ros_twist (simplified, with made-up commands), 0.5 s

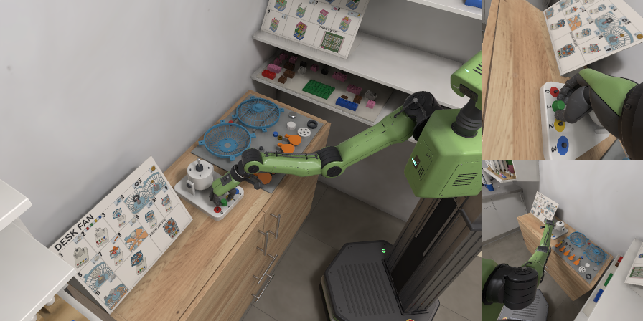R 726 -137 847, 2 -12 -99, 98 22 0, 21, tips 14 27 125, 24 64 125, 6 62 126, -10 43 56. Base. Camera 754 736 2041, -7 -66 -74, -100 10 1

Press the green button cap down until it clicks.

twist: {linear: {x: 0.000, y: 0.000, z: 0.000}, angular: {x: 0.00, y: 0.00, z: 0.00}}
gripper: {position: 0.027}
thumb: {thumb_x: 0.002, thumb_y: 0.002, thumb_z: -0.002}
index: {index_x: 0.000, index_y: 0.003, index_z: 0.000}
middle: {middle_x: 0.000, middle_y: 0.004, middle_z: -0.002}
ring: {ring_x: 0.000, ring_y: -0.005, ring_z: 0.018}
cmd_vel: {linear: {x: 0.000, y: 0.000}, angular: {z: 0.000}}
